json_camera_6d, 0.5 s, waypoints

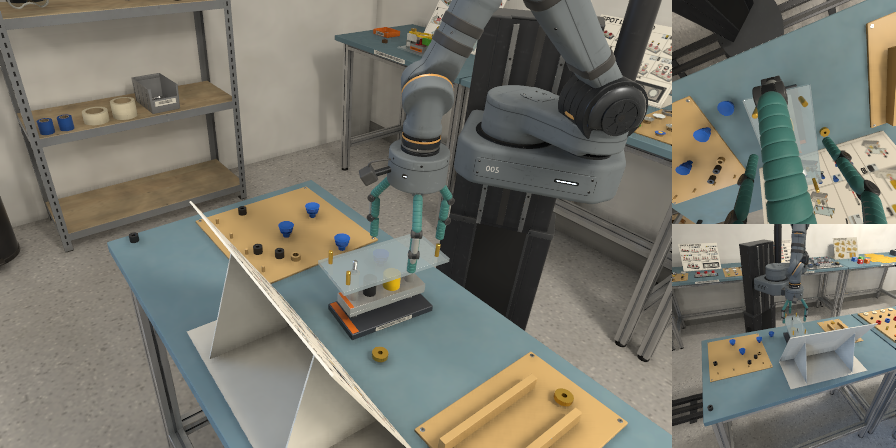R 133 43 965, -3 85 53, 84 30 -44, 128. Base. Camera 678, 2 -84 -54
{"arm": {"position": [0.133, 0.043, 0.965], "rotation": [0.537, -0.439, 0.721, 0.843, 0.305, -0.443], "gripper": 0.128}, "base": [0.000, 0.000, 0.000]}

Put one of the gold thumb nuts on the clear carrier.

{"arm": {"position": [0.146, 0.002, 0.925], "rotation": [0.469, -0.461, 0.753, 0.883, 0.264, -0.388], "gripper": 0.088}, "base": [0.000, 0.000, 0.000]}
